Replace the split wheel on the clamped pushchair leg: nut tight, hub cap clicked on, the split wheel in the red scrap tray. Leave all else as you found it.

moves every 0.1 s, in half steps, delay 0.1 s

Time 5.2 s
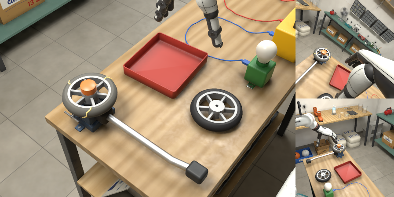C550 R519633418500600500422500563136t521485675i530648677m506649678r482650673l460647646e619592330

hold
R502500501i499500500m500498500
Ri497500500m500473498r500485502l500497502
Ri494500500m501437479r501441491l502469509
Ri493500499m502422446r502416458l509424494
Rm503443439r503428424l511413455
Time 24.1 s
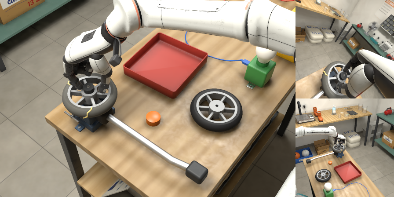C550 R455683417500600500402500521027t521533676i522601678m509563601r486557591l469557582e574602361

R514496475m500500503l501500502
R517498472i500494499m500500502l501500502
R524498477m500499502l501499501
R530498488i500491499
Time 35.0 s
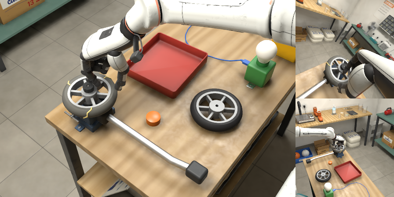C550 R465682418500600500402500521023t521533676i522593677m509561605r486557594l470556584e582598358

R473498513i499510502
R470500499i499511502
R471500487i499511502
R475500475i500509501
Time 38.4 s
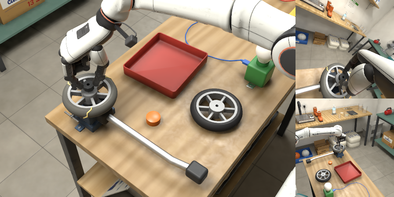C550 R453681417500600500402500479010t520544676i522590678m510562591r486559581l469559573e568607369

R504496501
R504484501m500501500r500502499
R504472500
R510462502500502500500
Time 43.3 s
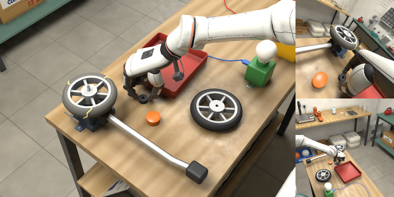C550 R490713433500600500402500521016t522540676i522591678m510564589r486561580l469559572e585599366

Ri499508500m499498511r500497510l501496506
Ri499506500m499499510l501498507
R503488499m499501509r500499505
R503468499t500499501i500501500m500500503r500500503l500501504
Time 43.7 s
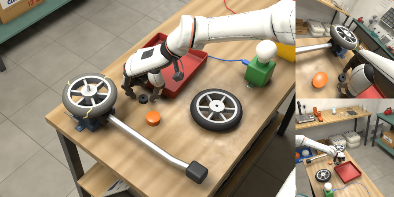C550 R490713433500600500402500521024t522536676i521601678m509561600r486557589l470556579e585599366

R502442501i500497500m500501503r500500503l500500503
R500420500i500496500
R494410498500502500500i500496500r500500502
R487404495500506500500l501499501
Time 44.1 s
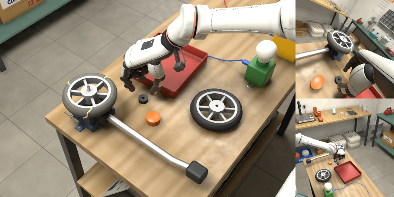C550 R490702433499600500402500521025t522535677i521601678m509561604r486557593l469556584e588597362

R475408488501510498500
R459414480501514498500
R442426473500518500500t500494500i500505500
R431442469500522500500t500492500i500507500
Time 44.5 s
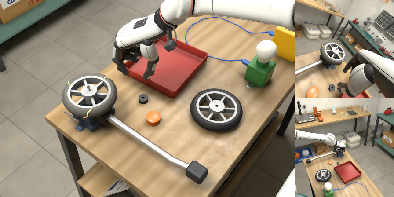C550 R484682431500600500404500528024t522535677i521599678m509561605r486557594l470555585e590595357

R421460465500526500500
R414476462500528500500
R414488461502528501500
R420496463502528501500
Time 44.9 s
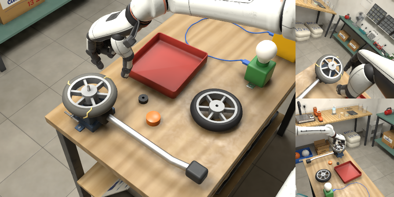C550 R467673424501600499411501546036t522527677i522606678m509562605r486557594l470555585e584597356

R438504472501522503500
R462518481501512503500
R486518492501504503500
R497510497
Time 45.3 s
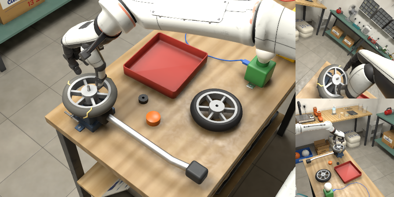C550 R453674418501600500420501560036t522527677i522606678m509562605r486557594l470555585e575600357

hold
hold
hold
hold
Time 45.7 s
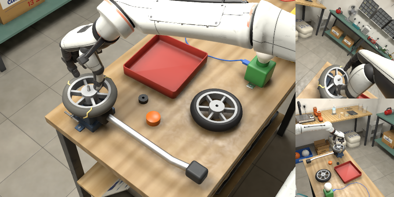C550 R453676417500600500420500560036t522527677i522606678m509562605r486557594l470555585e574600356

hold
R506498502
hold
hold
hold
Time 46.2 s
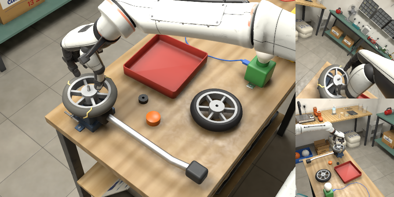C550 R453676418500600500420500560036t522527677i522606678m509562605r486557594l470555585e575600356

R503514499
R503530499
R503542499
R503542499
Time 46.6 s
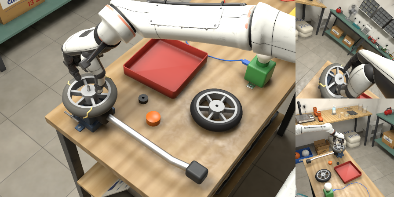C550 R453681417500600500420500560036t522527677i522606678m509562605r486557594l470555585e574600357

R503536497500502500500
R503524499
R503512499
hold
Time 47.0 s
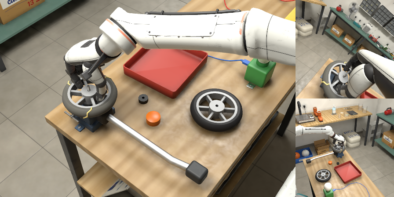C550 R453688417500600500421501561036t522527677i522606678m509562605r486557594l470555585e573601357

hold
Rt500506500i500498500
Rt500512500i500492500
Rt500513500i500488500
Rt500506500i500489500
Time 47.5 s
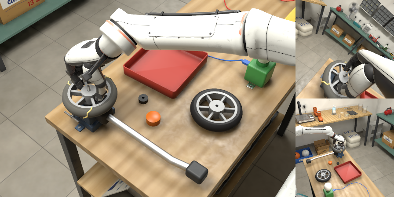C550 R453688417500600500421500561030t522532677i522604678m509562605r486557594l470555585e573601357

Rt500501499i500499499
Rt501512497i502488497m500500498r500500498l500501498
Rt502525493i503477494m500500495r500500496l501500496
Rt503533490i504469491r500500496l501501496
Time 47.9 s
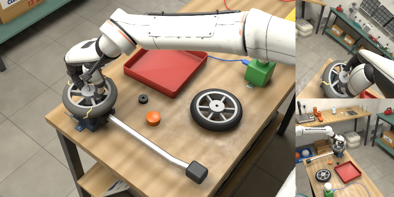C550 R453688417500600500421500561022t522537677i522599678m509562604r486557593l470556584e573601357

Rm500500495r500500496l501501496
Rt503532490i504468490m500500496r500500496l501501496
Rm500500496r500500496
Rm500500496r499501496l500501497
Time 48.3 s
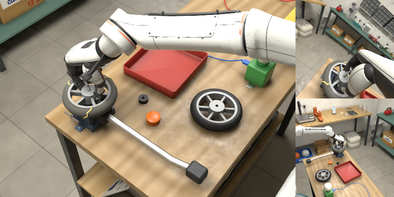C550 R453688417500600500421500561021t522538676i522598678m509562598r486557587l470557578e573601357

Rm500500496r499501496l500501497
Rm500500496r499501496l500501497
Rm500500496r500501496l500501497
R502496501
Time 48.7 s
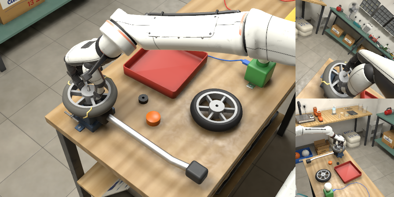C550 R453688417500600500421500561021t522538676i522598678m509562593r486558582l470558575e573601357

Rm500501497r500502498l500501498
hold
hold
R502476501m500501500r499502499
R502456501
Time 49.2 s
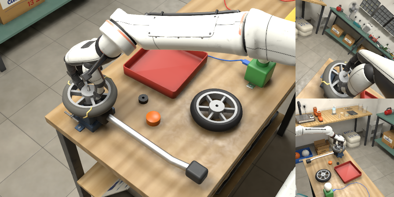C550 R453688417500600500421500561021t522538676i522598678m509563589r486559580l469559573e573601357

R502444501
R503444499
R502442501
R507444505
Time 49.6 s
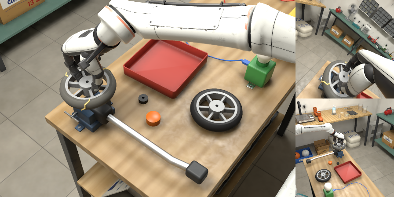C550 R453678417500600500421500561022t522538676i522598678m509564589r485561579l469559572e574600356

R529452524500498500500
R551464545
R571480562500498500500
R578492569500496500500
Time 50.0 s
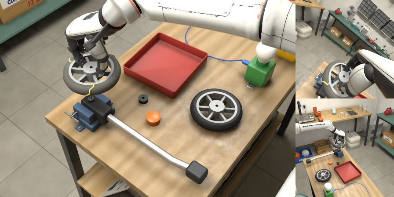C550 R458668422500600500420500560022t522538676i522598678m509564589r485561579l469559572e578599357

R580496571
R581496574500498500500
R581496572500498500500
R581498572499498497500
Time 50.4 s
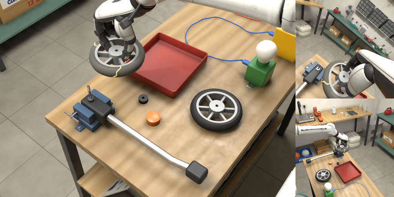C550 R475667438500600500419499558022t522538676i522598678m509564589r485561579l469559572e586597358

R580500570499496497500
R580504571
R577516568500498500500
R574532565
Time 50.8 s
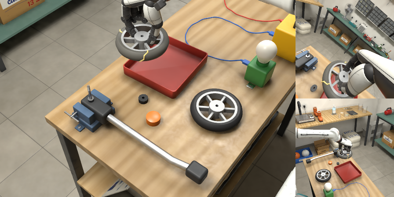C550 R493668454500600500417500556022t522538676i522598678m509564589r485561579l469559572e590596362

R566554558501498498500
R554572544
R536584529
R523586518
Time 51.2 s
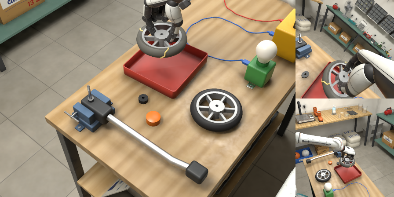C550 R506680466500600499416501554022t522538676i522598678m509564589r485561579l469559572e591598368

R512566507
R506546500502500501500
R503520497
hold
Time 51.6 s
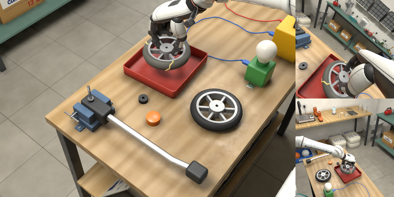C550 R510695469500600499416501554022t522538676i522598678m509564589r485561579l469559572e590600372

hold
hold
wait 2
R499496497
R499498497
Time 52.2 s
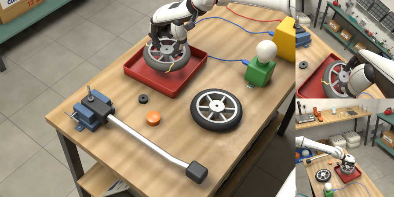C550 R510696469500600500416500554022t522538676i522598678m509564589r485561579l469559572e590600371

hold
hold
R501496498
hold
R501510498
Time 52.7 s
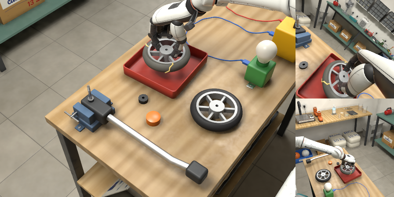C550 R509696469500600500416500554022t522538676i522598678m509564589r485561579l469559572e590600371

R501534498
R501548498
R501544498
R503530499
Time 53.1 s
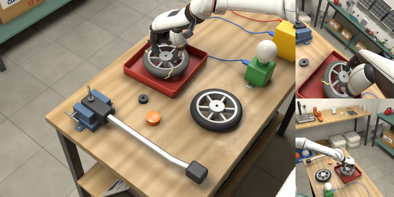C550 R509704469500600500416500554022t522538676i522598678m509564589r485561579l469559572e589601373

R503518499
R503508499
hold
R501502498
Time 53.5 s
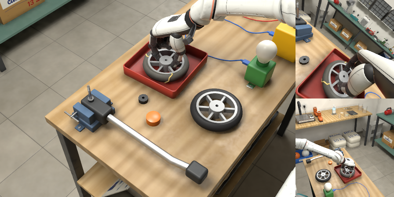C550 R509708469500600500416500554022t522538676i522598678m509564589r485561579l469559572e588601375

hold
hold
R501498498
hold
hold
hold
R501496498
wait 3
R503498499t502523494i503477494
Rt500507499i500493499
Rt500499500i500501500r501500500l499500500
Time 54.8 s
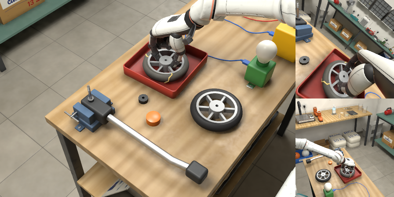C550 R509708469500600500416500554022t522538676i522598678m509564589r485561579l469559572e588601375

Rt500499500i500501500
Rt500499500i500502500
Rt500498500i500502500
Rt500492500i500506500m500499503r499499502l501500502
Rt500491500i500506500m500499508r499499505l502496504
Rt500494500i500503500m500497511r499498505l501498504
